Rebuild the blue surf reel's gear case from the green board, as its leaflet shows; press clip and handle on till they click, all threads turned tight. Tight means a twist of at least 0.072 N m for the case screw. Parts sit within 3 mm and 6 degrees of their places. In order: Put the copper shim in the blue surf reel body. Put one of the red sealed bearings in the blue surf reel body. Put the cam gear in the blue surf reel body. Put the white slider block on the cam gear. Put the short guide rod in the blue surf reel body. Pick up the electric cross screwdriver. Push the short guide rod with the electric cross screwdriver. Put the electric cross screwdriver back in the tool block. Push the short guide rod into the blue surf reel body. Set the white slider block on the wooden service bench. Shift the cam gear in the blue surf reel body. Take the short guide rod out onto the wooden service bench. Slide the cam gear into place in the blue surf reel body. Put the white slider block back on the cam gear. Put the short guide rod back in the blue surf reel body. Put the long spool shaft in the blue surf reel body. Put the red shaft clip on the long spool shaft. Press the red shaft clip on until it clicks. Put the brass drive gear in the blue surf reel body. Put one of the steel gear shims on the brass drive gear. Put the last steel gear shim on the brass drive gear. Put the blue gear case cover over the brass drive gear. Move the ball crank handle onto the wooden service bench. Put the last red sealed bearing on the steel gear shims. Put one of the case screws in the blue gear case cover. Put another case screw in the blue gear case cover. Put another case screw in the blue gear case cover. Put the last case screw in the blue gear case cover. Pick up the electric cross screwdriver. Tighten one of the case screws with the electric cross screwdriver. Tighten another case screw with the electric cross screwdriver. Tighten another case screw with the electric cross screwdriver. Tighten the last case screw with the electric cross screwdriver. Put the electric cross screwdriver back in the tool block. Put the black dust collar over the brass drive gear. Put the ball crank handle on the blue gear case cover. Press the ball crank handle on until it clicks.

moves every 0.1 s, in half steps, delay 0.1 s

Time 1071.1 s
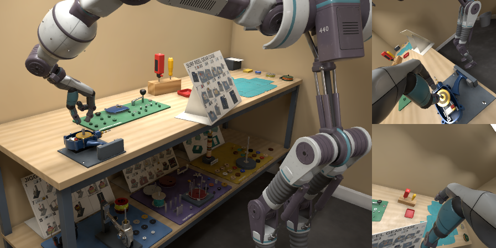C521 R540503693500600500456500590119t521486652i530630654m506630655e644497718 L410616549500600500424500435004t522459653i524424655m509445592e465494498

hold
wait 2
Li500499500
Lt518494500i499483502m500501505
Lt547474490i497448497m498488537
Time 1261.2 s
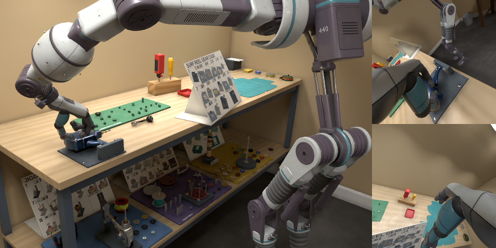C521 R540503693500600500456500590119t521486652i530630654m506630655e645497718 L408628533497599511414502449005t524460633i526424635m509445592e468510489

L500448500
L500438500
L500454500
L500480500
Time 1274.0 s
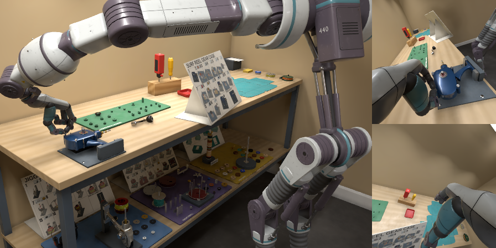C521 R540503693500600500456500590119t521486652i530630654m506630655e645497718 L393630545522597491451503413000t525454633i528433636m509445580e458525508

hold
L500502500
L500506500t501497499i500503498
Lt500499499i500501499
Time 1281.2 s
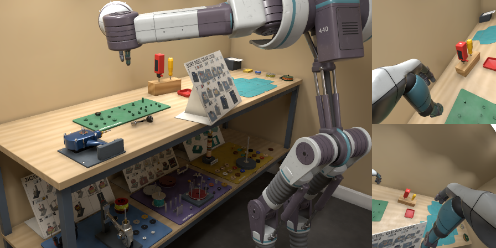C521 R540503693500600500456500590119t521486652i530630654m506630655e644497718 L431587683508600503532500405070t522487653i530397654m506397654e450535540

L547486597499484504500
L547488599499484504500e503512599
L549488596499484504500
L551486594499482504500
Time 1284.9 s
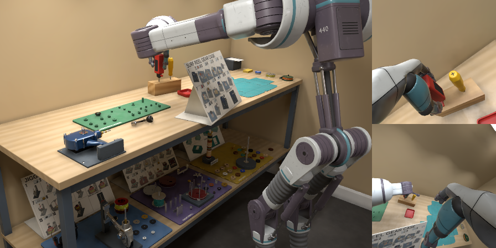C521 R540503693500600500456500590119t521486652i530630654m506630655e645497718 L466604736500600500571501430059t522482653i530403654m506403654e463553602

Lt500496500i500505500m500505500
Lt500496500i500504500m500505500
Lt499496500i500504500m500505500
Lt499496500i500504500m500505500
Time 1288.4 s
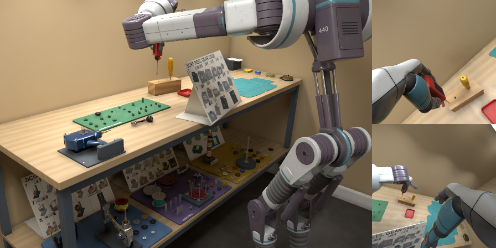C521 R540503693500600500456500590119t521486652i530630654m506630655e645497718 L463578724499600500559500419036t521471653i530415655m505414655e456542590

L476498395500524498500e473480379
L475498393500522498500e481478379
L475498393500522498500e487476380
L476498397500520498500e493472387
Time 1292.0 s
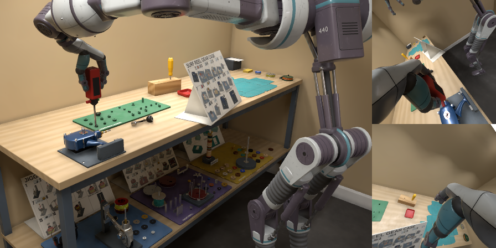C521 R540503693500600500456500590119t521486652i530630654m506630655e644497718 L422583547502600500436501423036t521471653i530415655m506414655e488502467

hold
hold
L500512498
L500524498
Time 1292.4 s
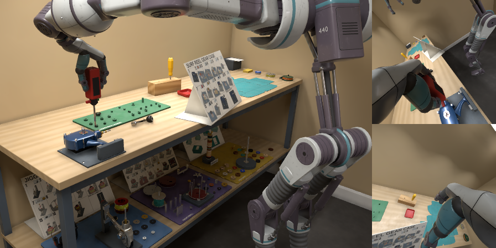C521 R540503693500600500456500590119t521486652i530630654m506630655e644497718 L422583547502600499436500423036t521471653i530415655m506414655e488502467

L500524500500502500500
L500518500
L500512498
L500508498
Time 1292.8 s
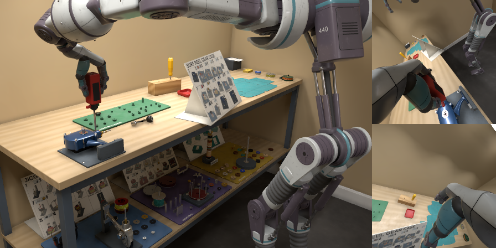C521 R540503693500600500456500590119t521486652i530630654m506630655e644497718 L422588546502600499435500424036t521471653i530415655m506414655e487503468

L502504500
hold
L500500500
hold
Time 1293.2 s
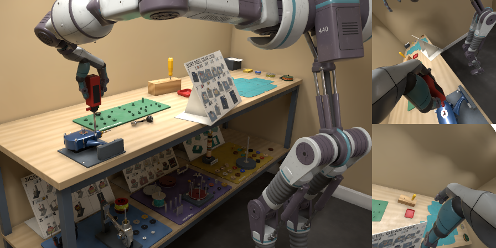C521 R540503693500600500456500590119t521486652i530630654m506630655e644497718 L422590546502600499435500424036t521471653i530415655m506414655e487503468

hold
hold
L502500500
L502502500
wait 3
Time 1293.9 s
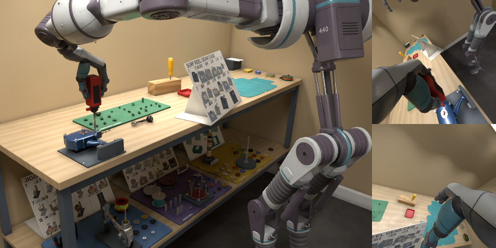C521 R540503693500600500456500590119t521486652i530630654m506630655e644497718 L422590546501600499435500424036t521471653i530415655m506414655e487503468

L498506500
L500508500
L500508500
L500510498
hold
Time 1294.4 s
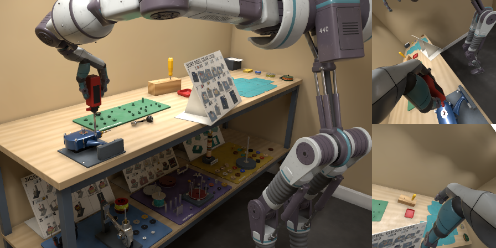C521 R540503693500600500456500590119t521486652i530630654m506630655e644497718 L422590546501600499435500424036t521471653i530415654m506414655e487503468

L498510500
L498512500
hold
L500510498500502500500
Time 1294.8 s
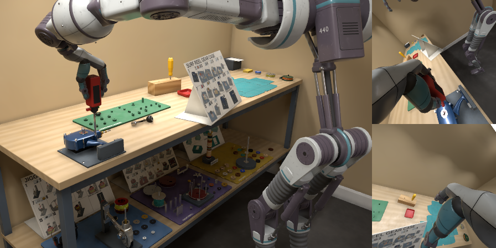C521 R540503693500600500456500590119t521486652i530630654m506630655e644497718 L422590546501600499436500424036t521471653i530415654m506414654e486503468

hold
L498512500
hold
hold
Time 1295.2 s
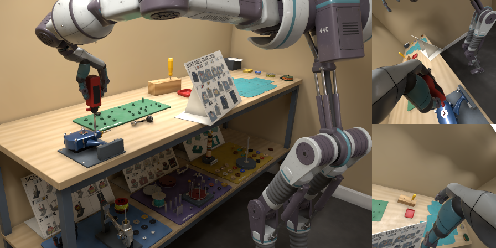C521 R540503693500600500456500590119t521486652i530630654m506630655e644497718 L422590546501600499435500424036t521471653i530415654m506414654e487503468

hold
L498510500498502498500
hold
L498512500
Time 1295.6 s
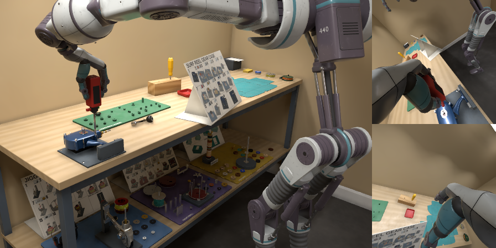C521 R540503693500600500456500590119t521486652i530630654m506630655e644497718 L422590546501600498434500425036t521471653i530415654m506414654e486503469

hold
hold
hold
L498510498500502500500
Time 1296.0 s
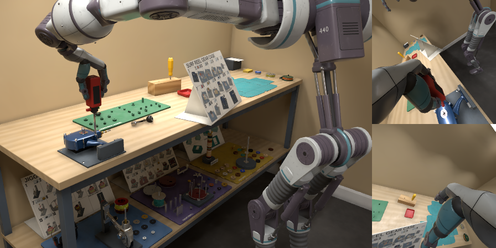C521 R540503693499600500456500590119t521486652i530630654m506630655e644497718 L422591546501600498434499425036t521471653i530415654m506414654e486503469

hold
L500512500
hold
hold
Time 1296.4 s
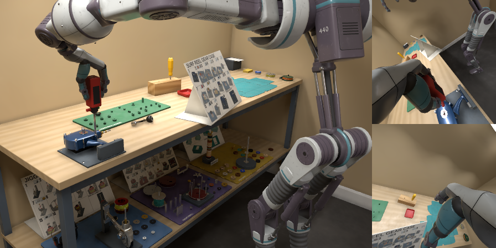C521 R540503693500600500456500590119t521486652i530630654m506630655e644497718 L422591546501600498434500425036t521471653i530415654m506414654e486503469

hold
hold
hold
L500500500500500500500t494466489m501506497
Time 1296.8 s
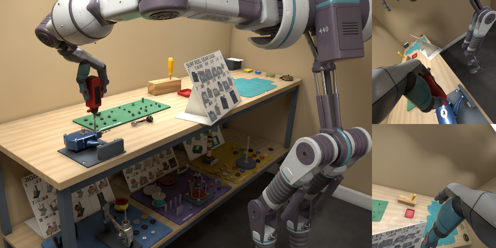C521 R540503693500600500456500590119t521486652i530630654m506630655e644497718 L422591546501600498435499424034t531472653i528415654m506420653e486503469

Lt489466489
hold
Lt488466489
hold
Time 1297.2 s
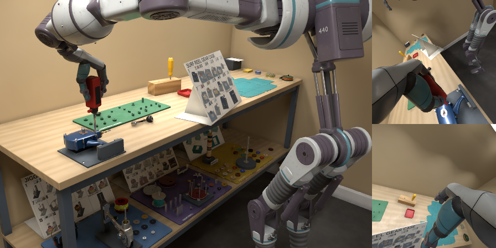C521 R540503693500600500456500590119t521486652i530630654m506630655e644497718 L422591546501600499436499423034t531471653i528415654m506419653e487503468

Lt487466489i502523493m500505498
L500500500500502500500
L500496500500490500500t485466489
L500494500500476500500
L500492500500470500500
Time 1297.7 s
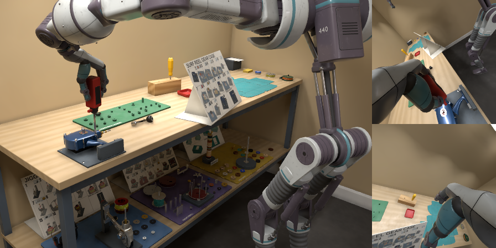C521 R540503693500600500456500590119t521486652i530630654m506630655e644497718 L422591546501600499442499418035t528471653i529414654m506418653e488503467

L500490502500470500500
L498488502500468500500t491467489m501510497
L498486500500468502500
L500480500500474502500
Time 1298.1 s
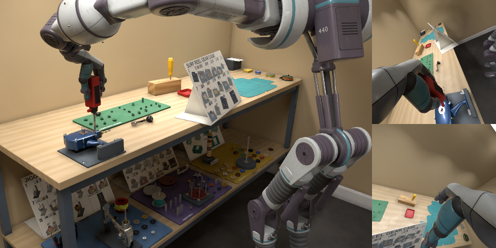C521 R540503693500600500456500590119t521486652i530630654m506630655e644497718 L422591546502600498465499406036t518471653i530416654m507413654e492500464

L502472500500480502500t500467489i499521493m500513495
L504464497t505468490m500515495
L500460498
L485460499500510500500t508467491i500519494
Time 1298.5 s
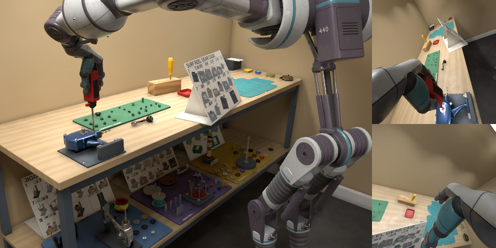C521 R540503693500600500456500590119t521486652i530630654m506630655e644497718 L422585546501600499477499403036t513471652i530417654m507412654e497497461

L469468498500520500500
L451478497500526498500t508467490
L438486496500530498500
L430494495500532500500
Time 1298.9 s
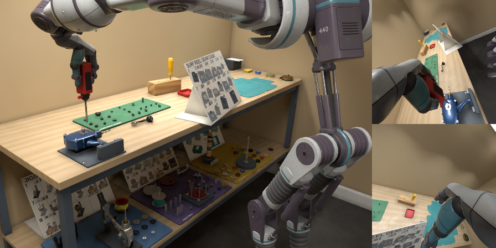C521 R540503693500600500456500590119t521486652i530630654m506630655e644497718 L412578545502600499460500408036t516471653i530417654m507413654e489500467

L428502496500534500500t507466490m499513496
L432512495498534500500
L438518496498532500500
L459518498498522500500t507466490
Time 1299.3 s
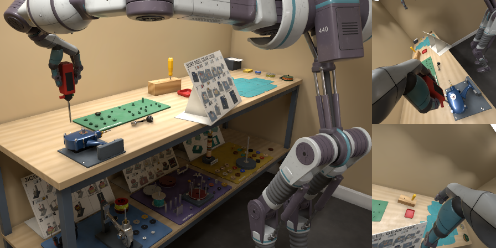C521 R540503693500600500456500590119t521486652i530630654m506630655e644497718 L399579544501600500441501419036t517471653i530417654m507413654e478506477

L480516500496514501500
L496510499496508501500
L500502498
Lt506465489i499520493
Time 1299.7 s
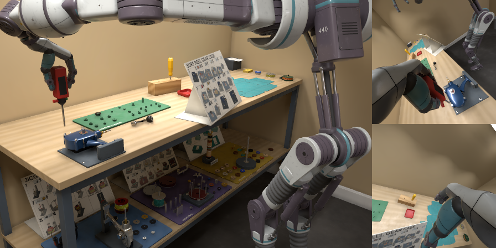C521 R540503693500600500456500590119t521486652i530630654m506630655e644497718 L395583544502600499434500425036t519472653i530417654m507414654e472509484

L500498500
hold
hold
hold
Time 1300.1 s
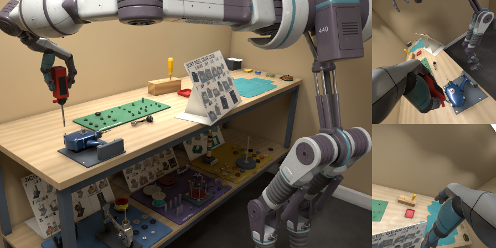C521 R540503693500600500456500590119t521486652i530630654m506630655e644497718 L395583544502600498434500425036t520471653i529416654m506414654e472509484

L502498500
hold
hold
Lt506466489
hold
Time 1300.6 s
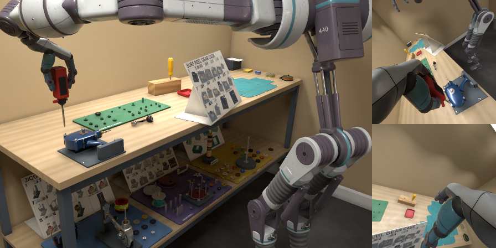C521 R540503693500600500456500590119t521486652i530630654m506630655e644497718 L395583544502600498434500425036t520471653i529416654m506414654e472509484

hold
L502512502498496502500
L502526502498494502500
L502526500
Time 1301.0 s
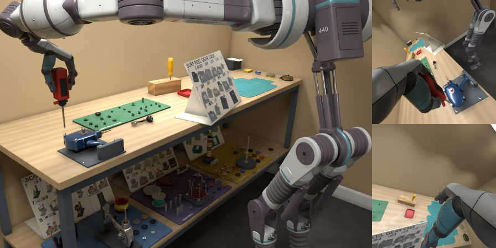C521 R540503693500600500456500590119t521486652i530630654m506630655e644497718 L395585544501600498435499424036t523471653i529415654m506415654e472509484

L500518500500498500500
L500512500
L500508500
Lt503467490i500522493
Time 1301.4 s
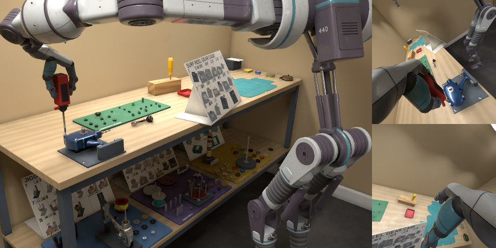C521 R540503693500600500456500590119t521486652i530630654m506630655e644497718 L395589544501600497436499423036t523471653i529415654m506415654e472509484

L500502500
hold
hold
L500504500
L500506500
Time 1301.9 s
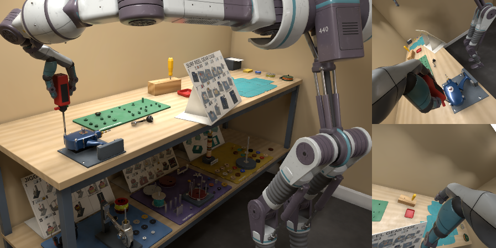C521 R540503693500600500456500590119t521486652i530630654m506630655e644497718 L395589544501600497436499423036t523471653i530415654m506415654e472509484

L500508500
L500510500
hold
hold
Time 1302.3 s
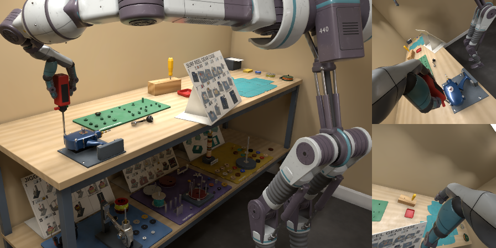C521 R540503693500600500456500590119t521486652i530630654m506630655e644497718 L395589544500600497436498423036t523471653i530415654m506415654e472509484

L498510500t502467490
L498512498500502500500
hold
hold
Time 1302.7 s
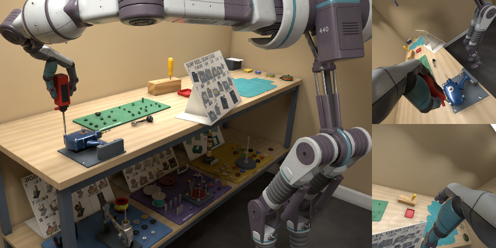C521 R540503693499600500456500590119t521486652i530630654m506630655e644497718 L395590544500600497435498424036t522471653i530415654m506415654e472509484

hold
hold
L500512500
hold
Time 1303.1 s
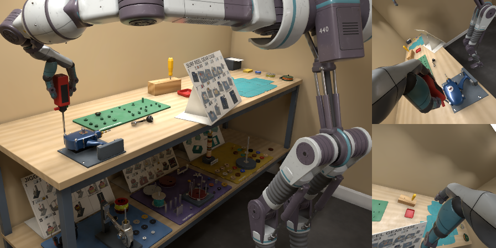C521 R540503693500600500456500590119t521486652i530630654m506630655e644497718 L395590544500600497435498424036t522471653i530415654m506415654e472509484

hold
L498512498500502498500
hold
L498512500
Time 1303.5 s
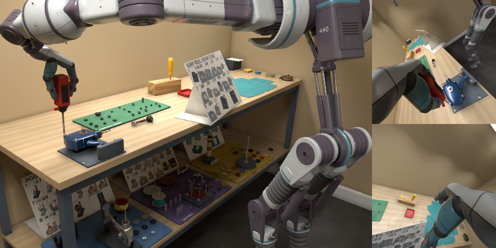C521 R540503693499600500456500590119t521486652i530630654m506630655e644497718 L395590544500600497435498424036t522471653i530415654m506415654e472509484

hold
hold
L498512500
L498512500500502500500
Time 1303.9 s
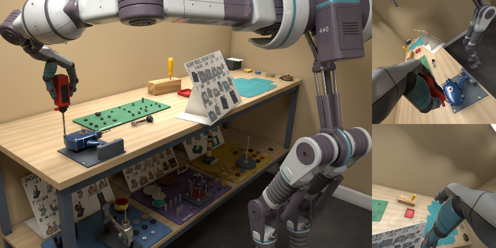C521 R540503693499600500456500590119t521486652i530630654m506630655e644497718 L395590544500600497435498424036t522471653i530415654m506415654e471509485

hold
hold
hold
L498514498
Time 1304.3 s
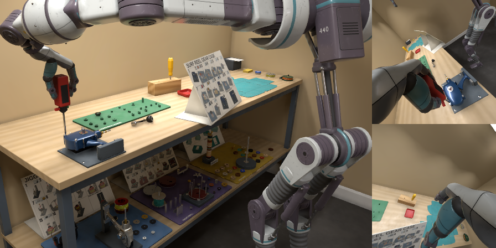C521 R540503693499600500456500590119t521486652i530630654m506630655e644497718 L395590544500600498434498425036t522471653i530415654m506415654e471509485

Lt501467490
hold
L498512500
hold
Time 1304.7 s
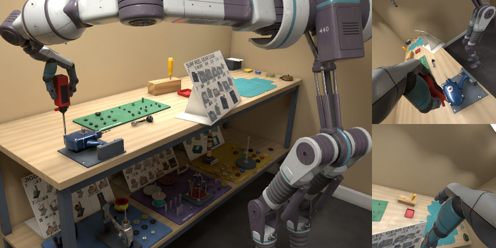C521 R540503693499600500456500590119t521486652i530630654m506630655e644497718 L395591544500600498434498425036t521471653i530415654m506415654e471510485

L500510500500502500500
L500512500
hold
hold
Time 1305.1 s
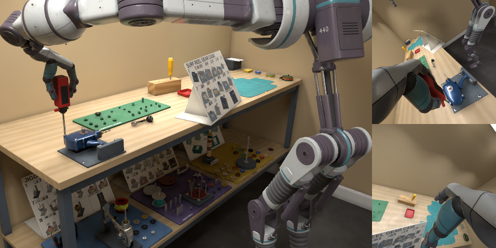C521 R540503693499600500456500590119t521486652i530630654m506630655e644497718 L395591544500600498434498425036t521471653i530415654m506415654e471510485

hold
L498512500
hold
hold
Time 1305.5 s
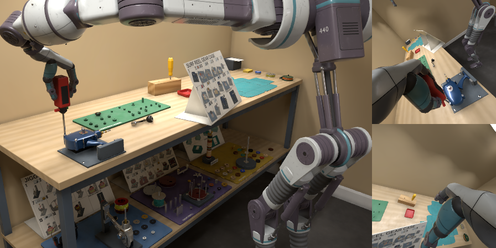C521 R540503693499600500456500590119t521486652i530630654m506630655e644497718 L395591544500600498434498425035t524471653i529415654m506416654e471510485

L500512500500504498500t498466489m500508497
L498500500500500500500
Lt492466489i501523493m500505498
hold
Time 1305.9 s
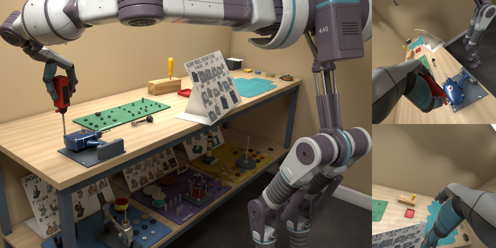C521 R540503693500600500456500590119t521486652i530630654m506630655e644497718 L395591544500600497436498423034t530471653i528414654m506419653e471509485

Lt489466489
hold
L500500500500498500500t488466489
L500496500500484500500
